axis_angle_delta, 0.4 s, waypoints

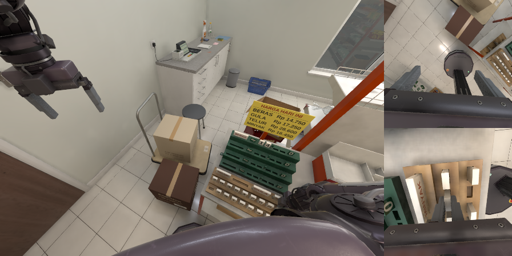R 149 -490 57, 0 0 -100, -76 65 0, 11. L 475 227 596, 0 0 -100, 0 -100 0, 110. Base. Head -14 48. Camera 131 -21 828, 65 -16 -74, -24 -97 0

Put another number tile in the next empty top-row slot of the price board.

right position: 1.0 -0.2 6.0; rotation: 0.68 0.37 -0.63 0.2; gripper: 0.0
left position: 0.0 0.1 0.0; rotation: -0.64 -0.70 0.31 0.1
base: 0.0 0.0 0.0
head: 0.6 -0.4
